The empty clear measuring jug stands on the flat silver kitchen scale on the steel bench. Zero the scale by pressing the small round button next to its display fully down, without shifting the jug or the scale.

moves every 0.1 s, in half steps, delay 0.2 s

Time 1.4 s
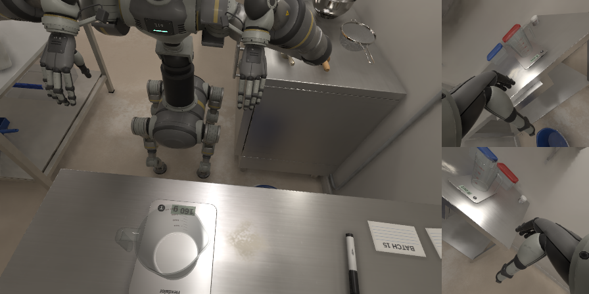C553 R422597358500600500493500400081t513490603i518589604m503590605r489590602l476588586e349574403 L521599366500600500507500600081t513510603i518411604m503410605r489410602l476412586e582597421

hold
Lt506497501i500497499m500499500
Lt531478501i501492497m500492499r500497499
Lt549452489i503479488m500478494r499490496l498496498
Lt543430472i504473481m500472489r497477487l495492494
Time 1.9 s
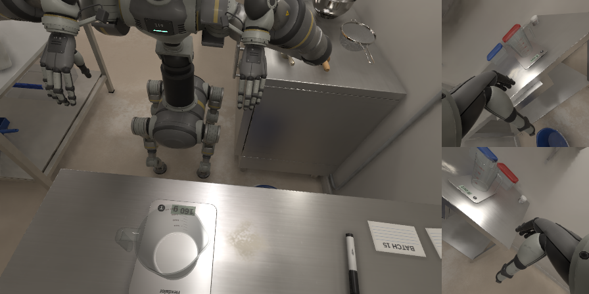C553 R422597358500600500493500400081t513490603i518589604m503590605r489590602l476588586e349574403 L521599366500600500507500600081t516509604i518410604m503410605r489410602l476412586e582597421

Lt511424460i504477481m500474486r496474483l492487488
Lt490445468i502486486m500482486r497483488l492488488
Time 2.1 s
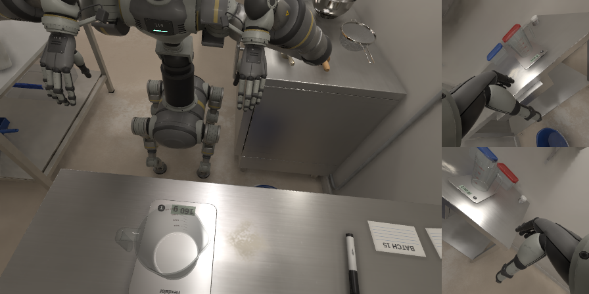C553 R422597358500600500493500400081t513490603i518589604m503590605r489590602l476588586e349574403 L521599366500600500506500600078t542492604i519403601m503402604r489407601l476412585e582597421

Lt483470482i501497497m500492493r498492493l495493493
Lt488491496i499501501m500499499r499496497
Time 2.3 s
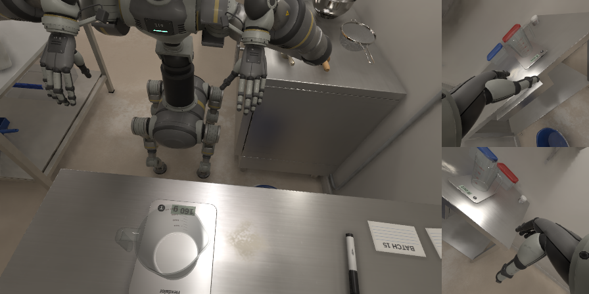C553 R422597358500600500493500400081t513490603i518589604m503590605r489590602l476588586e349574403 L521599366500600500506500600048t567444581i521385588m503382596r487389591l473406582e582597421

Lt495504505i494521516m500519512r500507506l499501501
Lt493518510i492549523m500564512r502541517l501520511
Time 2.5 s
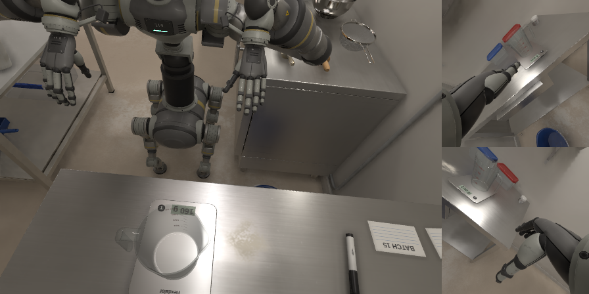C553 R422597358500600500493500400081t513490603i518589604m503590605r489590602l476588586e349574403 L521599366500600500506500600026t553416564i522382584m503374588r485382585l468400576e582597421

Lt486530510i494568518m501581486r505577500l508553506
Lt475537501i498555506m502566464r506574467l513563481
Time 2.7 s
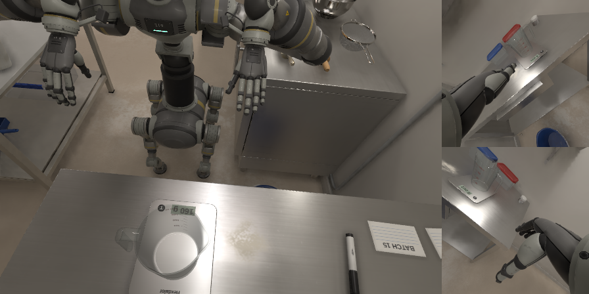C553 R422597358500600500493500400081t513490603i518589604m503590605r489590602l476588586e349574403 L521599366500600500506500600016t549418567i519392594m503385597r485385589l468401577e582597421

Lt476530496i500532498r505544455l510545463
Lt483521494m501507483r502512468l507517470
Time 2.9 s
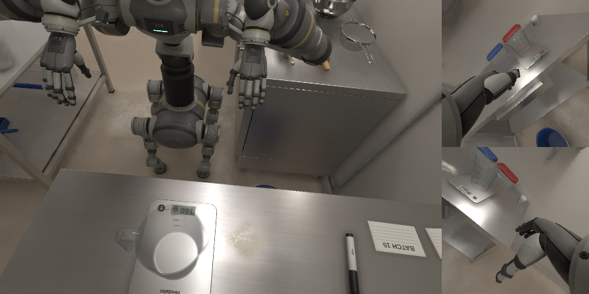C553 R422597358500600500493500400081t513490603i518589604m503590605r489590602l476588586e349574403 L521599366500600500506500600000t540435574i514436608m504447593r488440597l473437588e582597421

Lt493509496m500502494l503502487
Lt496504498i500504499m500501495l501500496
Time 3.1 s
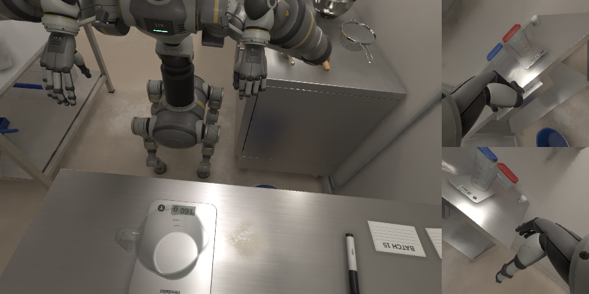C553 R422597358500600500493500400081t513490603i518589604m503590605r489590602l476588586e349574403 L521599366500600500506500600000t524455571i514455606m505463568r492466562l480467558e582597421

L489502488497500500500t498502499i500502500l500499497
L474506467496500499500t498502499i500502500
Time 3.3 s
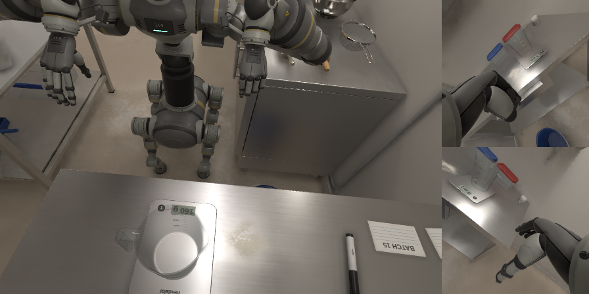C553 R422597358500600500493500400081t513490603i518589604m503590605r489590602l476588586e349574403 L521599366500600500506500600000t520461568i514457605m505463565r492466556l481468553e582597421

L457514443493500500500i500502500l500500499
L442520425490500500500
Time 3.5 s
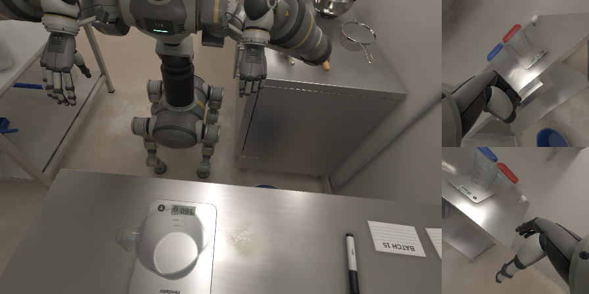C553 R422597358500600500493500400081t513490603i518589604m503590605r489590602l476588586e349574403 L520599365500600499506501600000t518461568i514458605m505464563r492466556l481468551e582597420

L437522419489500502500
L435522418489500502500
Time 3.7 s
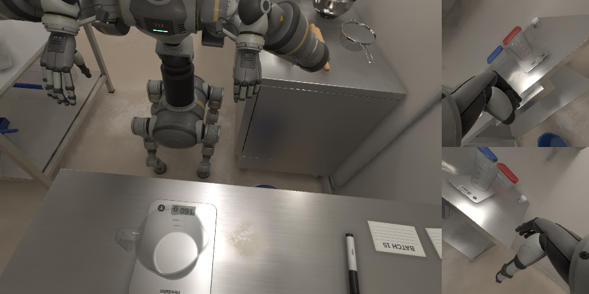C553 R422597358500600500493500400081t513490603i518589604m503590605r489590602l476588586e349574403 L514601357500600496506504600000t518463567i514459605m505464562r492466556l481467550e575602408

L435524418487500501500
L435528418487500501500
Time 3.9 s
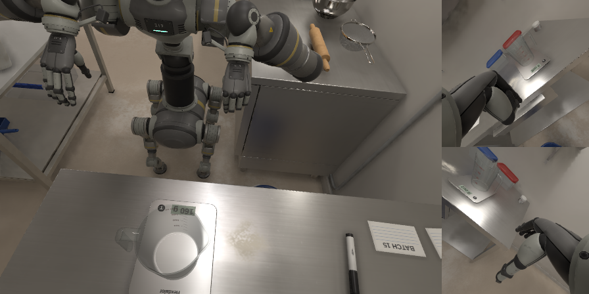C553 R422597358500600500493500400081t513490603i518589604m503590605r489590602l476588586e349574403 L507603349499600492506508600000t517463567i515461604m505464562r492466556l481468550e569605401

L437534419487500501500
L439538420487500501500e447520461
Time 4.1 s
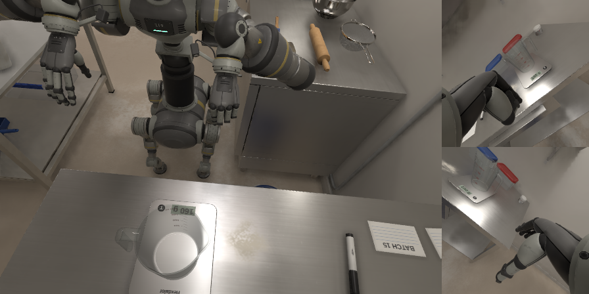C553 R422597358500600500493500400081t513490603i518589604m503590605r489590602l476588586e349574403 L502605342499599489506511599000t517463567i515461604m505464562r492466556l481468550e566606398

L439542420487500501500
L440544422487500501500
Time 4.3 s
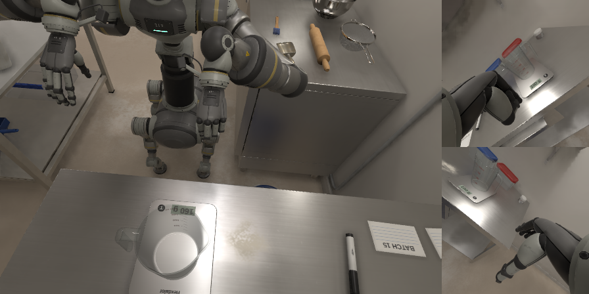C553 R422597358500600500493500400081t513490603i518589604m503590605r489590602l476588586e349574403 L494610331499599484506516599000t517463567i515461604m505464562r492466556l481468550e557610390

L442554425487500501500
L446560428486500502500
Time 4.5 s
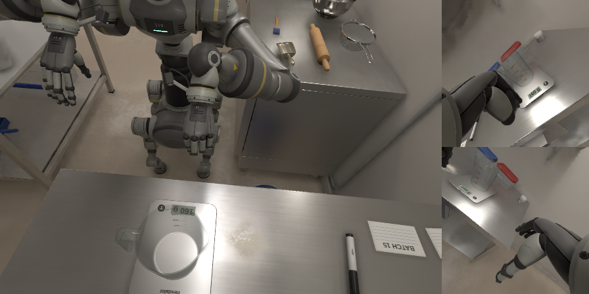C553 R422597358500600500493500400081t513490603i518589604m503590605r489590602l476588586e349574403 L487614322499598480506520598000t517463567i515461604m505464562r492466556l481468550e551613386

L453564438488500504500
L462564449489500502500
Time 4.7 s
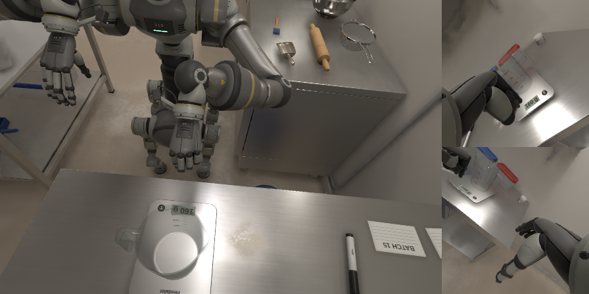C553 R422597358500600500493500400081t513490603i518589604m503590605r489590602l476588586e349574403 L481620314499597476506524597000t517463567i515461604m505464562r492466556l481468550e545616384

L474556464490500500500e477524498
L483546479e487516501
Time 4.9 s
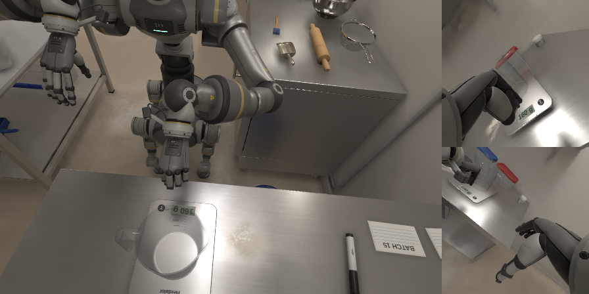C553 R422597358500600500493500400081t513490603i518589604m503590605r489590602l476588586e349574403 L477627308498596472506528596000t517463567i515461604m505464562r492466556l481468550e541620383

L491526489496500502500
L496512495
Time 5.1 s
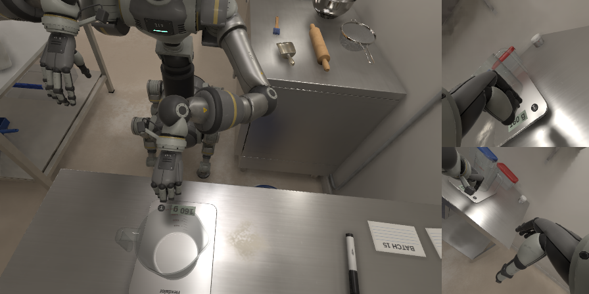C553 R422597358500600500493500400081t513490603i518589604m503590605r489590602l476588586e349574403 L474632304498595469506531595000t517463567i515461604m505464562r492466556l481468550e539621383

hold
hold
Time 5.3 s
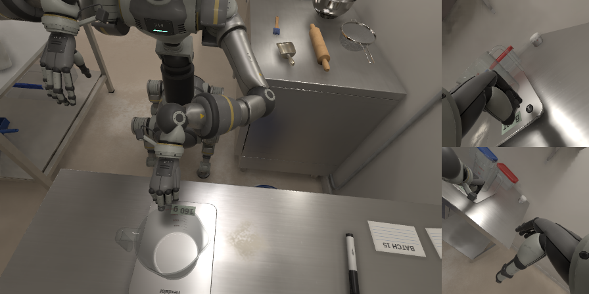C553 R422597358500600500493500400081t513490603i518589604m503590605r489590602l476588586e349574403 L473634303498595468506532595000t517463567i515461604m505464562r492466556l481468550e539622383

L502500501
L502504501
L502508501
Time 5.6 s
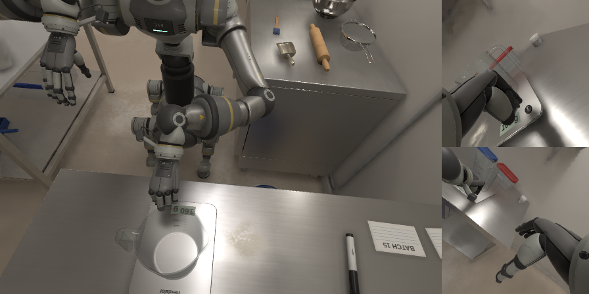C553 R422597358500600500493500400081t513490603i518589604m503590605r489590602l476588586e349574403 L473635303498595468506532594000t517463567i515461604m505464562r492466556l481468550e539622383

L502510501
L503510500
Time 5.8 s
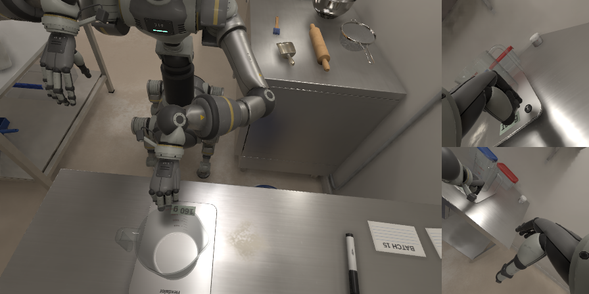C553 R422597358500600500493500400081t513490603i518589604m503590605r489590602l476588586e349574403 L473635303498595468506532594000t517463567i515461604m505464562r492466556l481468550e539623384

L501512498
L500512500
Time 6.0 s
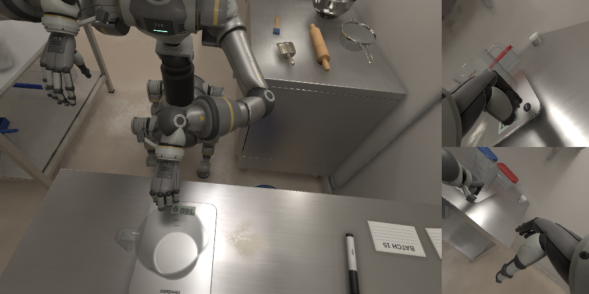C553 R422597358500600500493500400081t513490603i518589604m503590605r489590602l476588586e349574403 L474636303498595468506532594000t517463567i515461604m505464562r492466556l481468550e539623384

L500512500
L500512500
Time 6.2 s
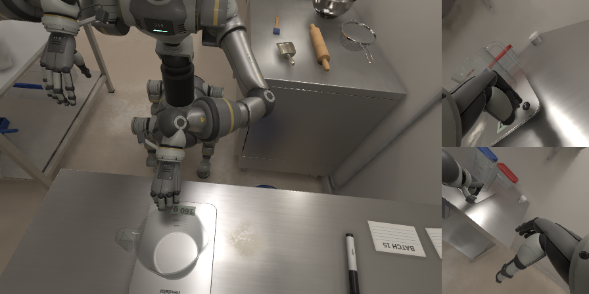C553 R422597358500600500493500400081t513490603i518589604m503590605r489590602l476588586e349574403 L474638303498595468506532594000t517463567i515461604m505464562r492466556l481468550e539624384

L502512501
L500512500
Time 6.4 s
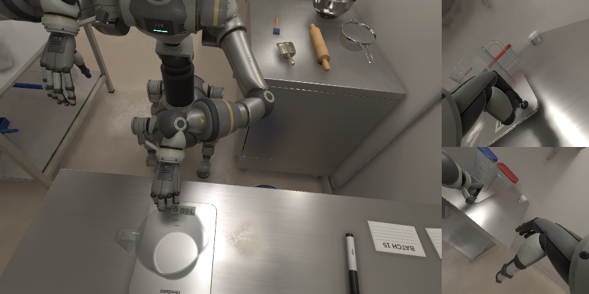C553 R422597358500600500493500400081t513490603i518589604m503590605r489590602l476588586e349574403 L474639303498595468506532594000t517463567i515461604m505464562r492466556l481468550e539624384

L500512500
L500512500
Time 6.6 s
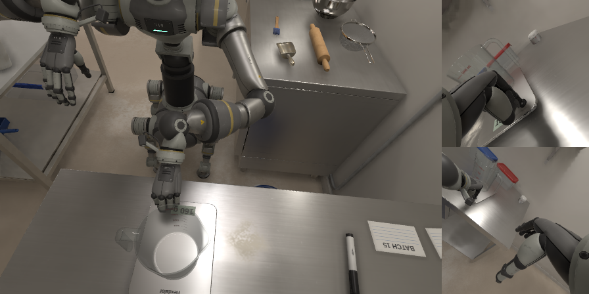C553 R422597358500600500493500400081t513490603i518589604m503590605r489590602l476588586e349574403 L474640303497595468506532594000t517463567i515461604m505464562r492466556l481468550e539625385

L500516500
L500500500i500498501
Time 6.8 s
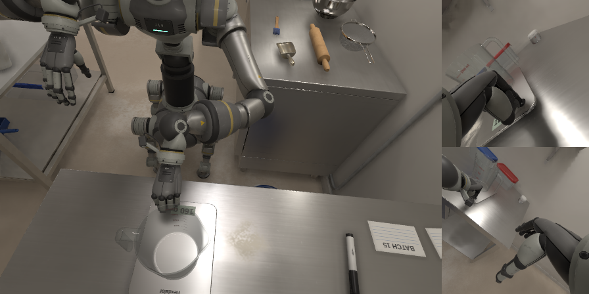C553 R422597358500600500493500400081t513490603i518589604m503590605r489590602l476588586e349574403 L474641303497594467506533594000t517463567i515461604m505464562r492466556l481468550e539625385

hold
Li500498501
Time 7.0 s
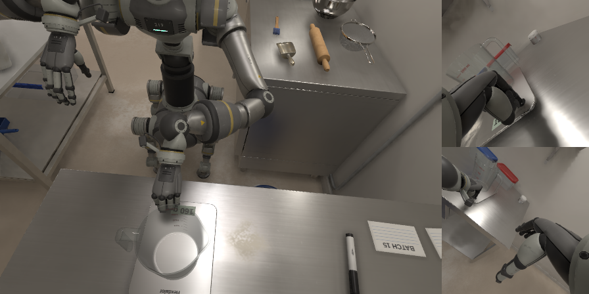C553 R422597358500600500493500400081t513490603i518589604m503590605r489590602l476588586e349574403 L474641303497594467506533594000t517463567i515461604m505464562r492466556l481468550e539625385

hold
hold
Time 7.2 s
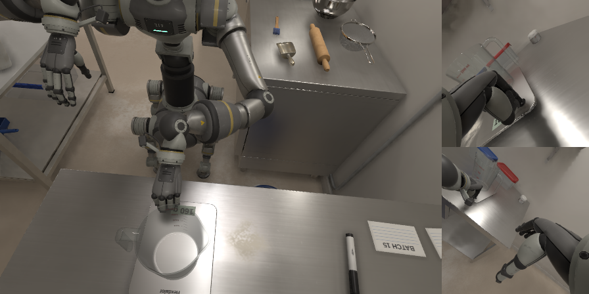C553 R422597358500600500493500400081t513490603i518589604m503590605r489590602l476588586e349574403 L474640303497595468506532594000t517463567i515460604m505464562r492466556l481468550e539625385

hold
L502478501
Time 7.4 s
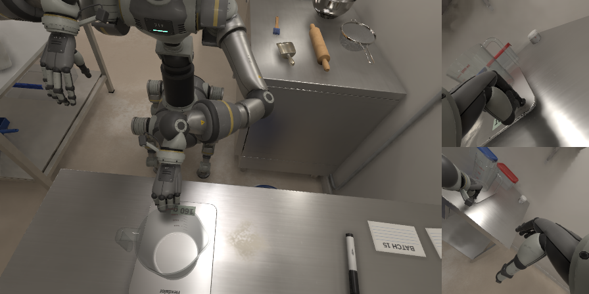C553 R422597358500600500493500400081t513490603i518589604m503590605r489590602l476588586e349574403 L474640303497595468506532594000t517463567i515460605m505464562r492466556l481468550e539625385

L505452506i499498500
L516428519i499499500
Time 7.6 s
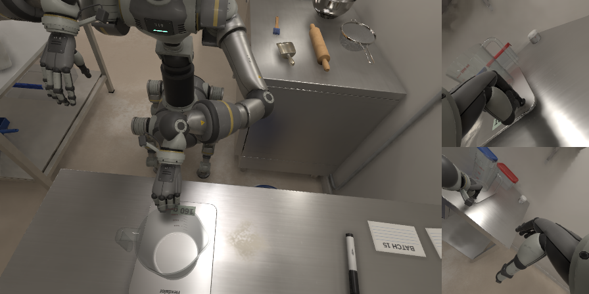C553 R422597358500600500493500400081t513490603i518589604m503590605r489590602l476588586e349574403 L474640303498595468506532594000t517463567i515460605m505464562r492466556l481468550e539625385

L526420536i499500500
L539422552i500499501e545464512
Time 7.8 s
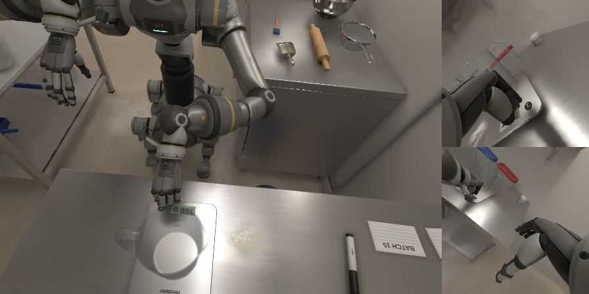C553 R422597358500600500493500400081t513490603i518589604m503590605r489590602l476588586e349574403 L474634304497595468506532594000t517463567i514460605m505464562r492466556l481468550e540624384

R500500500 L547440562e554470521
L545458558e550480523
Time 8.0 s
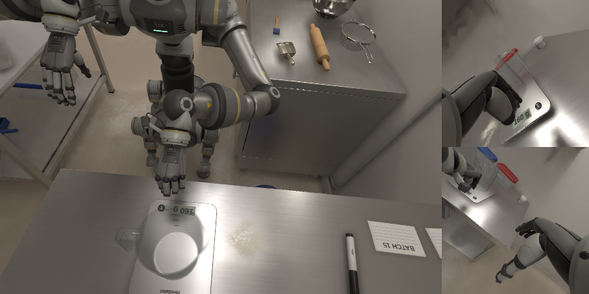C553 R422597358500600500493500400081t513490603i518589604m503590605r489590602l476588586e349574403 L478625309497595467506533594000t517463567i515461604m505464562r492466556l481468550e543621384

L534476546501500498500
L519488525
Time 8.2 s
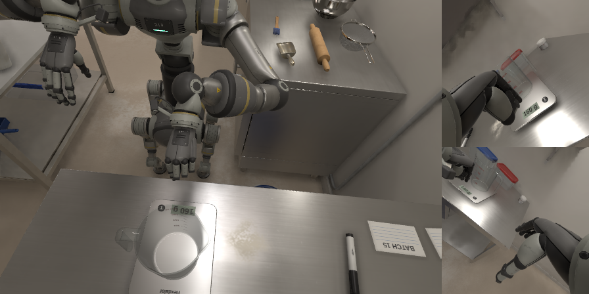C553 R422597358500600500493500400081t513490603i518589604m503590605r489590602l476588586e349574404 L483619316497594467506533594000t517463567i515460605m505464562r492466556l481468550e549617387

hold
hold
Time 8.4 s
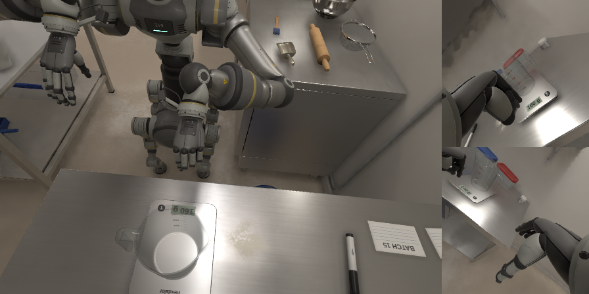C553 R422597358500600500493500400081t513490603i518589604m503590605r489590602l476588586e349574403 L486617320498595467506533594000t517463567i515459605m505464562r492466556l481468550e554616389

hold
hold
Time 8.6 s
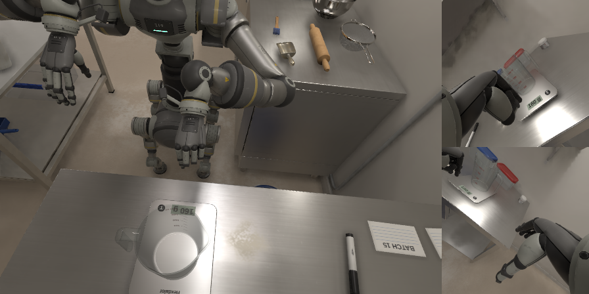C553 R422597358500600500493500400081t513490603i518589604m503590605r489590602l476588586e349574403 L486617320498595468506533594000t517463567i515459605m505464562r492466556l481468550e554616390

hold
hold
